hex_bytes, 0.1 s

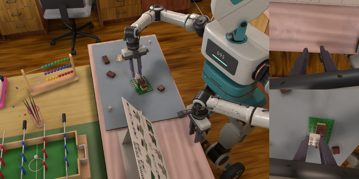R -29 1194 1228, 8 97 -21, 93 1 37, 30. L 239 1185 792, 0 100 0, -39 0 92, 37. Base. Camera 2112, -2 73 68, 100 3 0

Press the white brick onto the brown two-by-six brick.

84583D82B7FA8097F7FFF800800800800800800B5B800800800
